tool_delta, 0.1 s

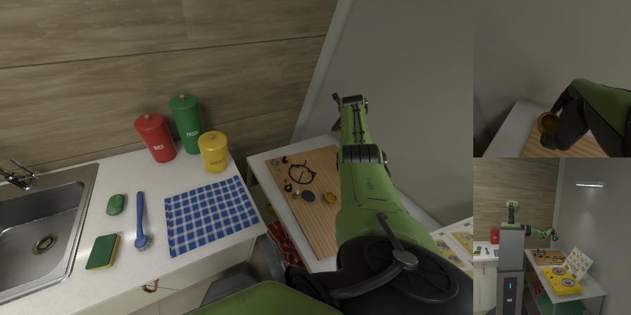R 508 486 634, -8 95 30, 97 0 25, 23, tips 15 20 125, 15 71 126, 6 44 63, -10 43 56. Base. Head -18 48. Camera 1521, 0 74 67, 100 0 0

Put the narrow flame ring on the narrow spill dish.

R508499478500500500485t501516497i502484497m500500500r500500500
